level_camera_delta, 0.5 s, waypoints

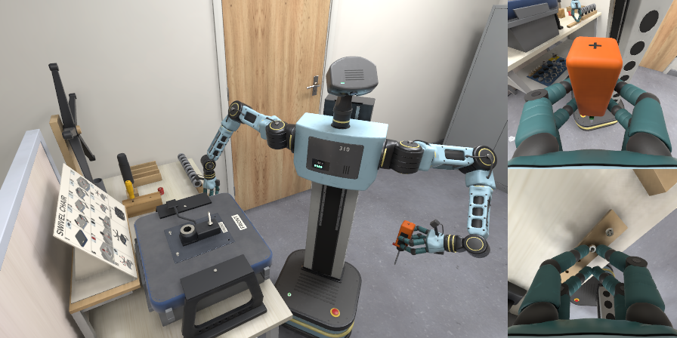R -245 954 1257, 0 100 0, 34 0 94, 8, tips 19 -12 131, 19 13 132, -19 6 132, -19 -8 132. L 563 820 804, -72 40 57, 62 0 79, 35, tips 18 27 130, 19 -24 130, -19 -25 130, -19 26 131. Base. Camera 1635, -1 52 85, 100 2 0

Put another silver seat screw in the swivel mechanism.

R500497500499500500492t500503499i500497499m500498499r500501498 L500500499500500500486t500472489i503538480m504541476r504461480 B501501500
